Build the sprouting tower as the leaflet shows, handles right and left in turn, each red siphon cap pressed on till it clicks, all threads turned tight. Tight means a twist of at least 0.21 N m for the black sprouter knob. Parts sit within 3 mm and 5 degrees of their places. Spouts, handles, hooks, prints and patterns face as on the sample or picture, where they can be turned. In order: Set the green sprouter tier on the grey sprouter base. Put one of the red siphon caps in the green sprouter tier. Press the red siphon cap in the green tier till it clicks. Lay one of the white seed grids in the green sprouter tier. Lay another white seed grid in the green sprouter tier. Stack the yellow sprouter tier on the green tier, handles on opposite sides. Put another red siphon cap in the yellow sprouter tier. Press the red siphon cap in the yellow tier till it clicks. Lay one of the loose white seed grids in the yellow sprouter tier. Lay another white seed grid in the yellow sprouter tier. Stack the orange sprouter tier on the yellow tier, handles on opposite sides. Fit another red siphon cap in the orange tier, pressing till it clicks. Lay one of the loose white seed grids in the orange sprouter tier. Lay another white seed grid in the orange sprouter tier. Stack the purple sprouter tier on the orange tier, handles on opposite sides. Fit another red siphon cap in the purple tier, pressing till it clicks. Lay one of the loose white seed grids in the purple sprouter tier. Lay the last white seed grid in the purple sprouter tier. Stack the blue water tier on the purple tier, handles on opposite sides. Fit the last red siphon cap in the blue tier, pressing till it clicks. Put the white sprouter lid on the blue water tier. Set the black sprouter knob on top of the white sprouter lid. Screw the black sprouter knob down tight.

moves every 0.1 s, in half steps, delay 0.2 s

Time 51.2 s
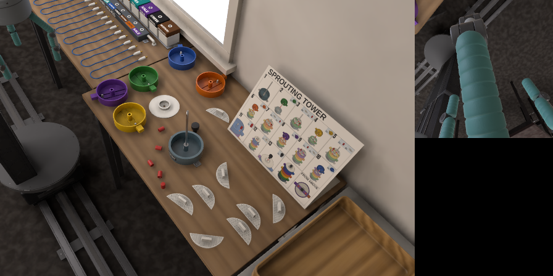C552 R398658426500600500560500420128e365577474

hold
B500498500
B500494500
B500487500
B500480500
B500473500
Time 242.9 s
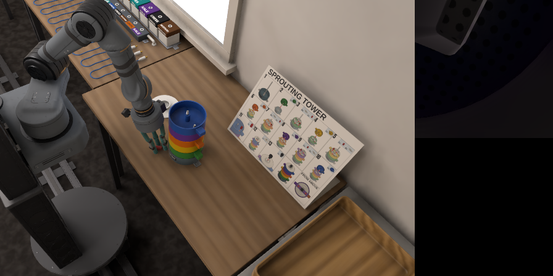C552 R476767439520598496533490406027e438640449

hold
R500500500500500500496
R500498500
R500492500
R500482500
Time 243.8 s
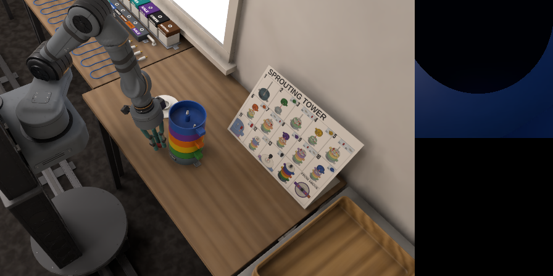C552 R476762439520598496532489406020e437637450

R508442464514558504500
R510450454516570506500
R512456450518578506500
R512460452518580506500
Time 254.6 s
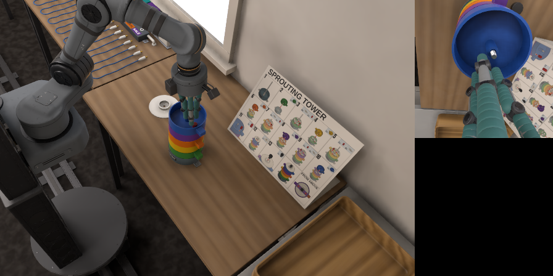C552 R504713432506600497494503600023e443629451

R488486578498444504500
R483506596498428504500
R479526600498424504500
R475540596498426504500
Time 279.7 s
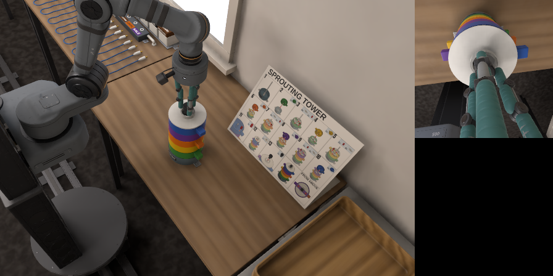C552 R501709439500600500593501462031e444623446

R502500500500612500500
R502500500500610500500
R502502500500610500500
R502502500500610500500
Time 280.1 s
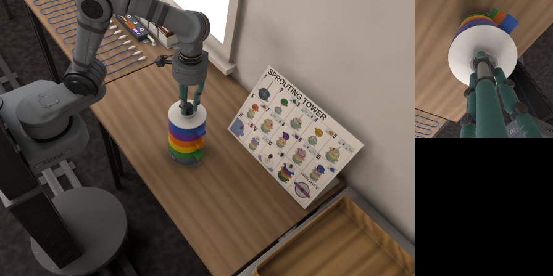C552 R501709439499600500535500406031e444624448

R502502500500610500500
R502502500500610500500
R502502500498612500500
R502502500500612500500e500510512
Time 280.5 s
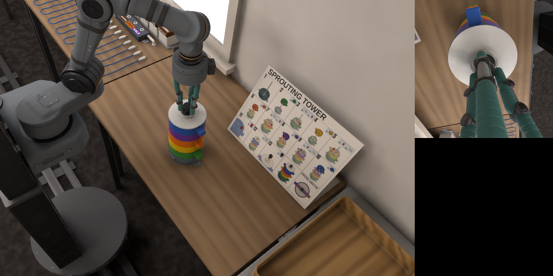C552 R501709439499600500455500411031e444625449

R502502500500610500500
R502502500498610500500
R502502500498610500500
R502502500498610500500
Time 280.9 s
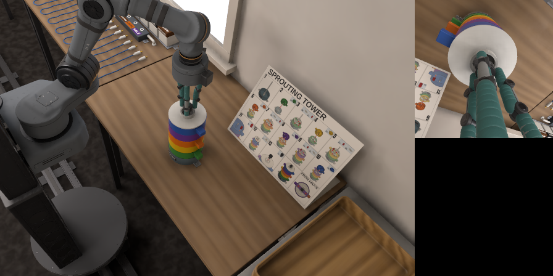C552 R501709439499600501404499472031e445626451

R502502500498610500500
R500502500498610500500
R500502500498612500500
R500502500500612500500
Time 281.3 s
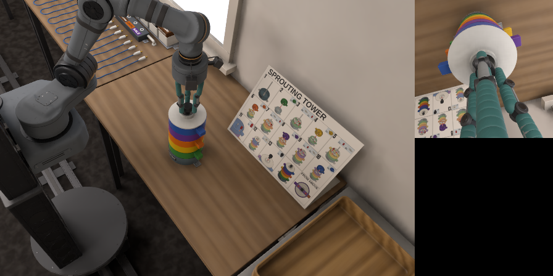C552 R501709439500600501414499551031e444627451

R500502500500610500500
R502502500500610502500
R500502500500590502500
R500502500500546500500
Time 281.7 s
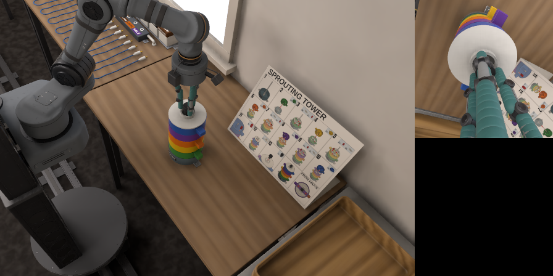C552 R501709439500600500480500598031e444628452

R500502500500514500500
hold
hold
R500502500500496500510
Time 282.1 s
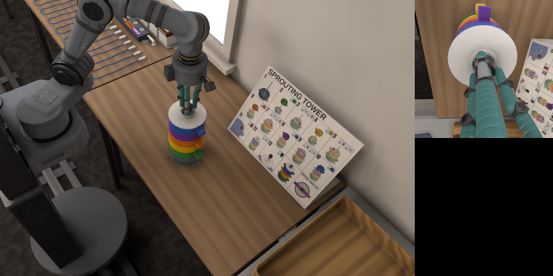C552 R501709439500600500511500599031e444629452

R500502500500486500507
R502502500500450500500
R500500500500416500500
R500500500500398500500
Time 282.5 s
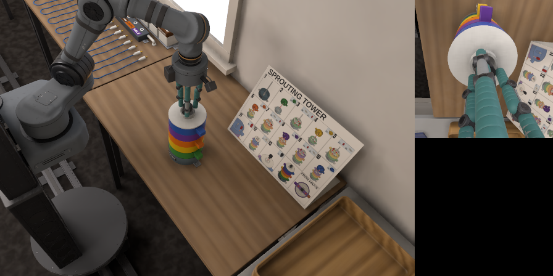C552 R501709439500600500503500600038e444629452

R500500500500396500500
R500498500500396500500
R500498500500396500500
R500500500500396500500
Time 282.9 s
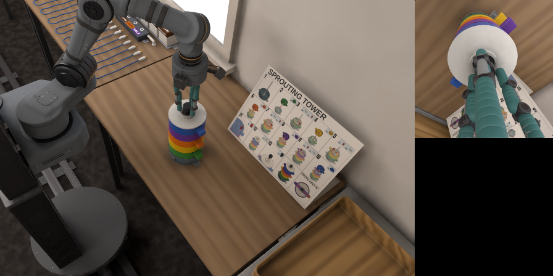C552 R501709439500600500434500575038e444628451

R500500500500394500500
R500500500500394500500
R500500500500394500500
R500500500500396500500e500502500
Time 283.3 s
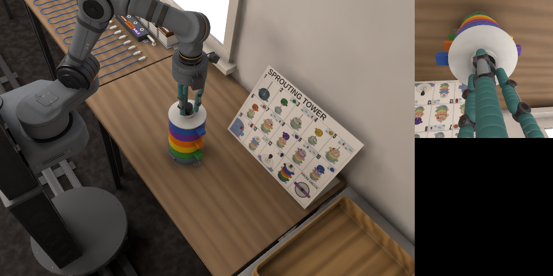C552 R501709439500600500400500507038e444626451

R500500500500396500500
R500500500500396500500
R500500500500396500500
R500500500502396502500
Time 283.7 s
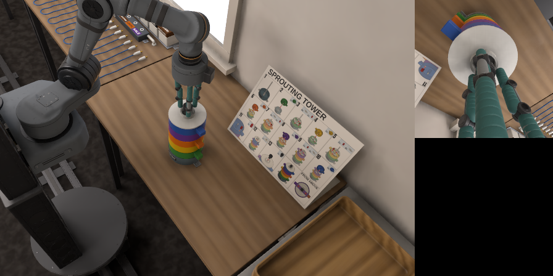C552 R501709439500600500424500435038e444626451

R500500500500394502500
R500500500500396500500
R500500500500396500500
R500500500500396500500
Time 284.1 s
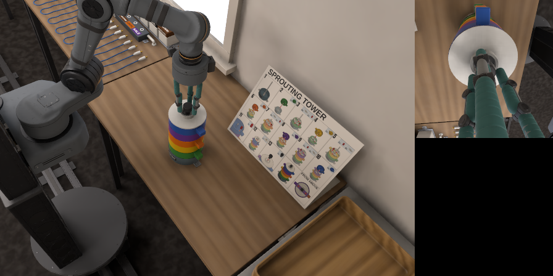C552 R501709439500600500492500400038e444625449

R500500500500394500500
R500500500500394502500
R500500498500396502500
R500500498500396500500
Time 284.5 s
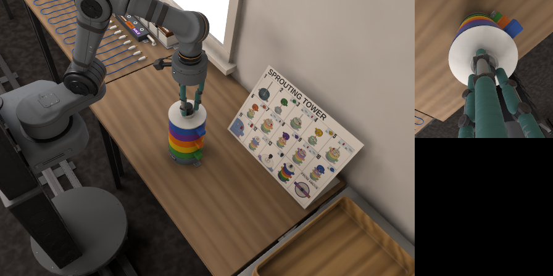C552 R501709439500600500565500424038e444624448

R500500500502402500500
R500500500500440500500
R500500500500478500500
hold
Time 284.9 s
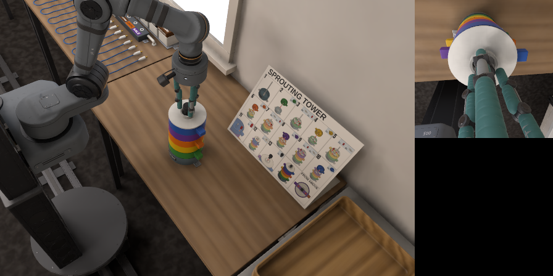C552 R501709439500600500599500485038e444623446

hold
R500500500500504500488
R500500500500514500500e502504508
R500500500500548500500
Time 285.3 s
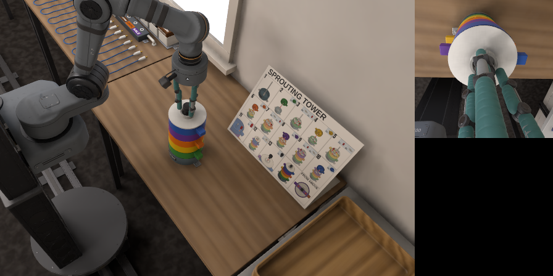C552 R501709439500600500599500489038e444623445

R500500502500584500500
R502500500500602500500
R502500500500604500500
R502500500500604500493
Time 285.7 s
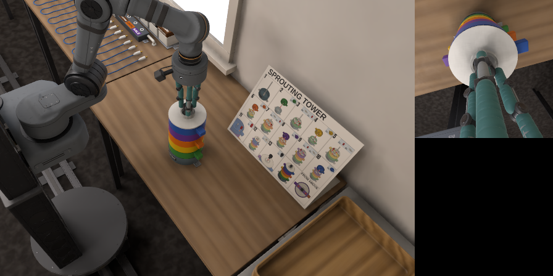C552 R501709439500600500585500448031e444624447

R502500500500606500500
R502500500500606500500
R502500500500604500504
R502500500500604500500
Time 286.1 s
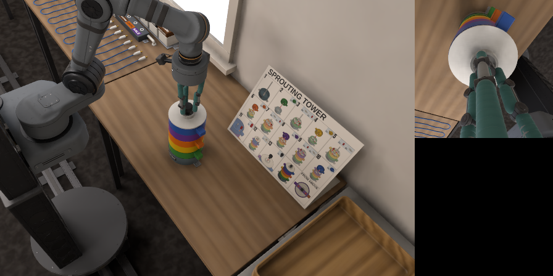C552 R501709439500600500524500403031e444624448

R502500500500604500500
R500500500500606500500
R500500500500604500500
R500500500500604500500
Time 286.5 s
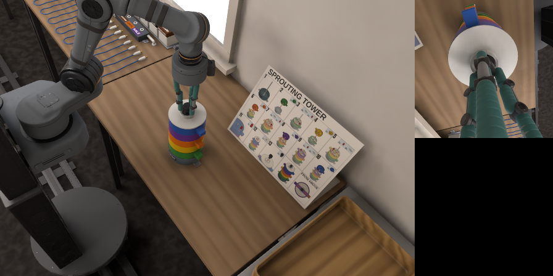C552 R501709439500600500449500414031e444625449

R500500500500604500500
R500500500500606500500
R500500500500606500500
R500500500500604500500
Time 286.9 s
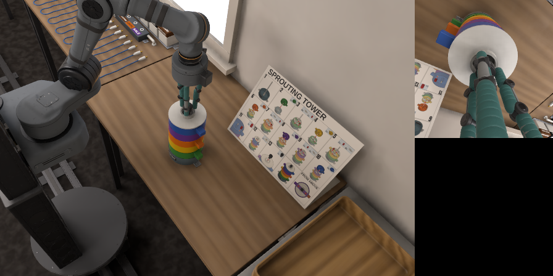C552 R501709439500600500403500474031e444626450

R500500500500604500500
R500500500500604500500
R500500500500604500500
R500500500500606500500
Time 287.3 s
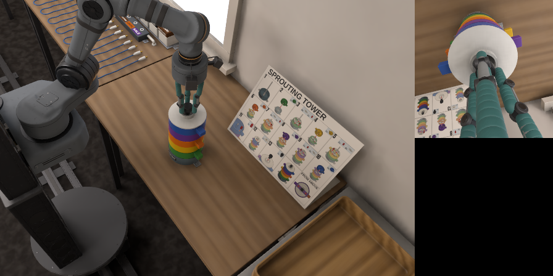C552 R501709439500600500413500550031e444627451

R500500500500606500500
R500500500500604500500
R502500500500596500500
R502500500500562500500
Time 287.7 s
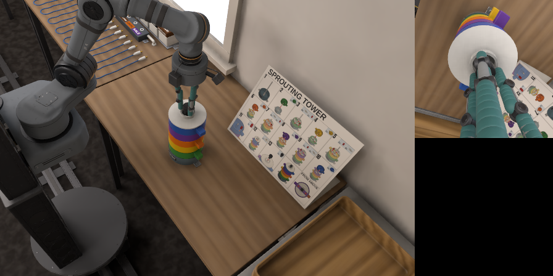C552 R501709439500600500474500597031e444628452

hold
hold
R502500500500500500500
hold
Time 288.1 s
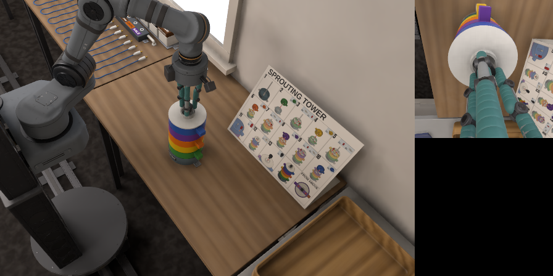C552 R501709439500600500511500599031e444628452

R502500500500498500510
R502500500500496500507
R500500500500486500500
R498500500500452500500e500504502
R500500502500416500500
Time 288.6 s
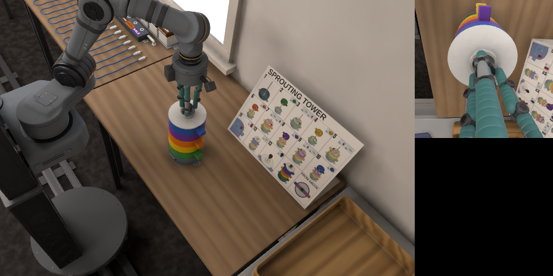C552 R502709439500600500510500599036e444628452

R500500502500398500500
R500500500500394500500
R500500498500394500500
R500500500500394500500
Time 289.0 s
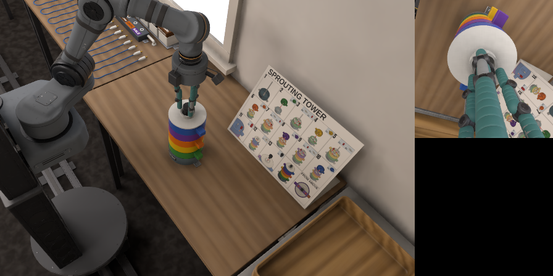C552 R501709439500600500459500591038e444628452

R500500500500394500500
R500500500500396502500
R500500500500396502500
R500500500502394500500
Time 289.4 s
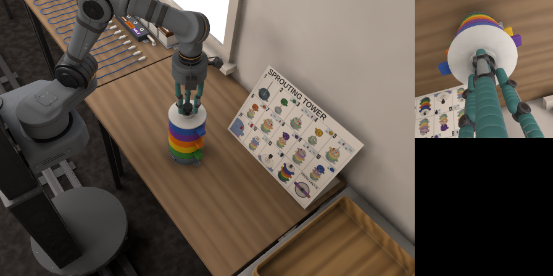C552 R501709439500600500406500534038e444627451

R500500500502394500500
R500500500500396500500
R500500500500396500500
R500500500500396500500
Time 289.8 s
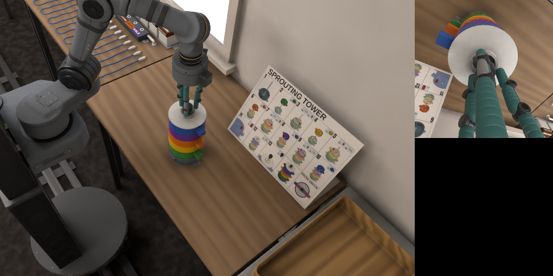C552 R501709439499600500409500458038e444626450

R500500500500394500500
R500500500500394500500
R500500500502394502500e502500498
R500500500500396502500
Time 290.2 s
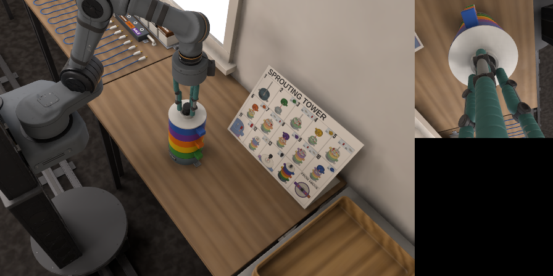C552 R501709439500600500465500406038e444625449

R500500500500396500500
R500500498500396500500
R500500498500394500500
R500500500500394500500
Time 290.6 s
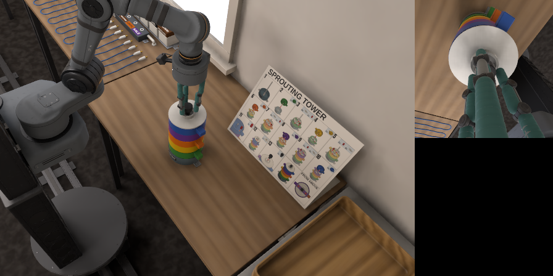C552 R501709439500600500541500409038e444624449

R500500502500396500500
R500500500500402500500
R500500500500438502500
R500500500
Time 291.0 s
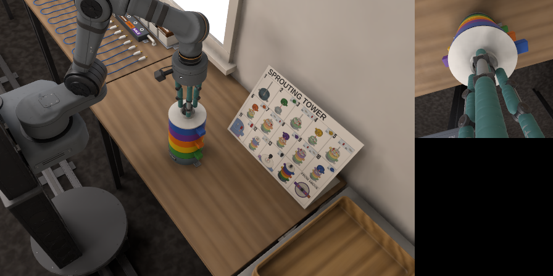C552 R501709439500600500594500465038e444623447

R500500500500498500500
hold
hold
R500500500500504500488
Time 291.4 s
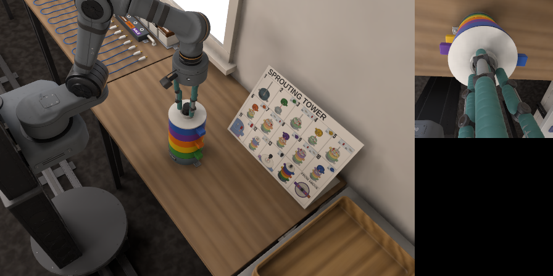C552 R501709439500600500600500492038e444623446

R500500500500514500500
R500500500500548500500
R502500500500584500500
R502500500500602500500
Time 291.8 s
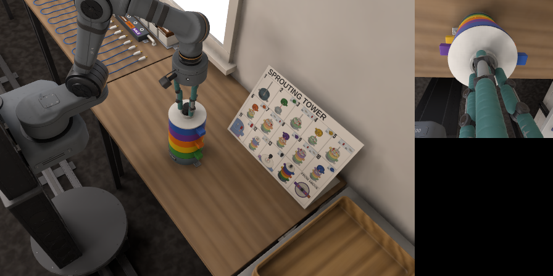C552 R501709439500600500599500487032e444623446

R502500500500606500493
R502500500500606500500
R502500500500604500500
R502500500500606500500
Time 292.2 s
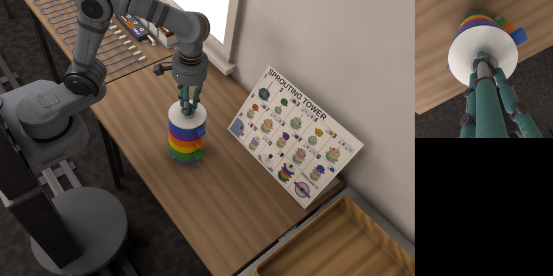C552 R501709439499600500568500427031e444624448

R502500500500606500500
R502500500500606500500
R500500500500604500500
R500500500498604500500
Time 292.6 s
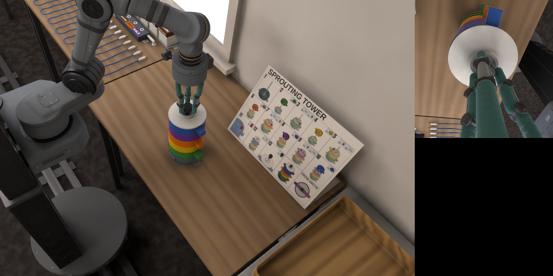C552 R501709439499600500497500400031e444625449

R500500500498606500500
R500500500500606500500
R500500500500606500500
R500500500500606500500e500512508
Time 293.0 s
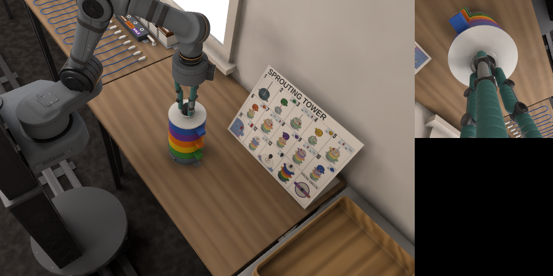C552 R501709439499600500427500431030e444625450

R500500500500606500500
R500500500498604500500
R500500500500604500500
R500500500500606500500
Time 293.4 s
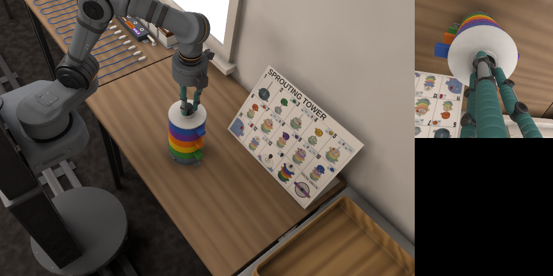C552 R501710439500600501400500503030e444627451

R500500500500606500500
R502500500500606500500
R502500500500604500500
R502500500500606500500
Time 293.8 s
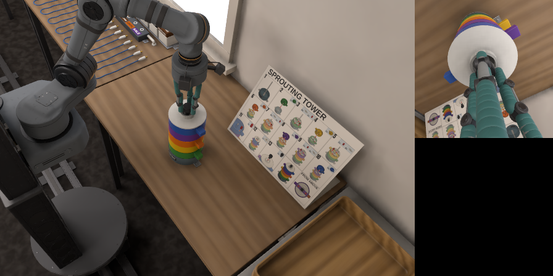C552 R501710439500600500432500573030e444628452

R502500500500598500500
R502500500500562500500
hold
R502500500500504500500
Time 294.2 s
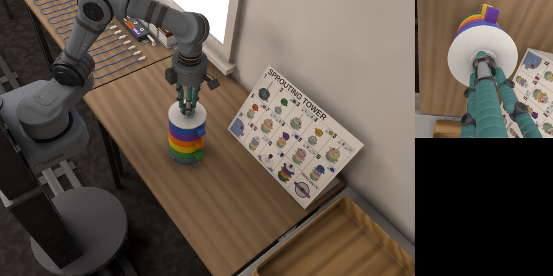C552 R501710439500600500501500600030e444629452

hold
hold
R502500500500496500510
R502500500500484500507
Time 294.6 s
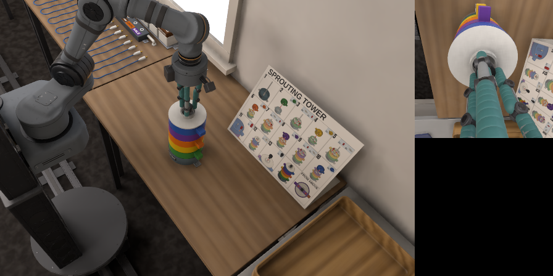C552 R501710439500600500511500599030e444629452

R500500500500448502500
R498500500500410502500
R500500500500394500500
R500502502500390500500
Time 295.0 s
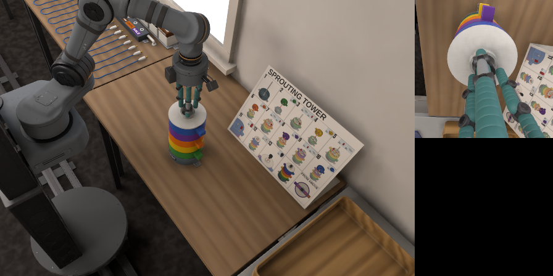C552 R501710439500600500494500600038e444629452

R500500500500390500500
R500500500500388500500
R500500500502388500500
R500500500502390500500
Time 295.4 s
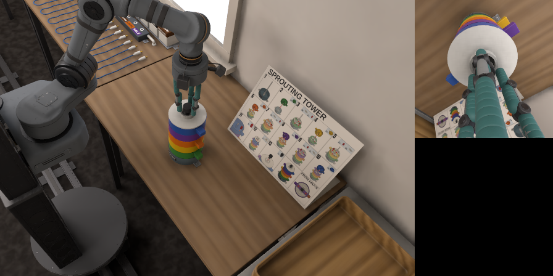C552 R501710439499600500424500565038e444628451

R500500498500390500500
R500500500500390500500
R500500502500390500500e500498500
R500500500500390500500
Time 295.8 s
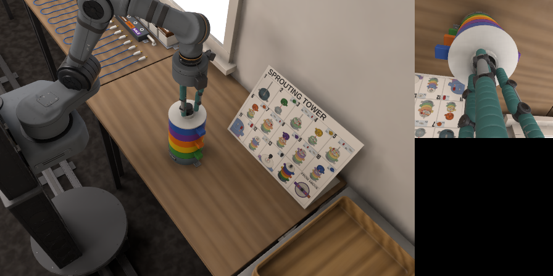C552 R501710439500600500401500488038e444626450

R500500500500390500500
R500500500500388502500
R500500498500390502500
R500500500502390500500
